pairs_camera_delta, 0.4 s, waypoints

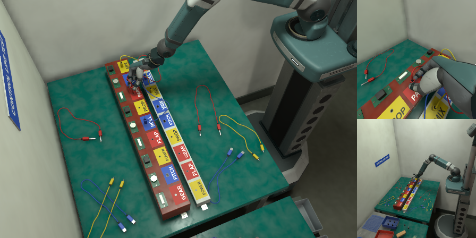R -194 -139 1426, -28 90 33, -70 -43 57, 1, tips 16 36 124, 17 60 126, 7 45 63. Base. Camera 1226, 0 -55 -83

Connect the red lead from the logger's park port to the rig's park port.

position x=+0 y=+2 z=+2 grip=-1 thumb thumb_x=+1 thumb_y=+21 thumb_z=-9 index index_x=+2 index_y=-23 index_z=-9 middle middle_x=+0 middle_y=+0 middle_z=+0
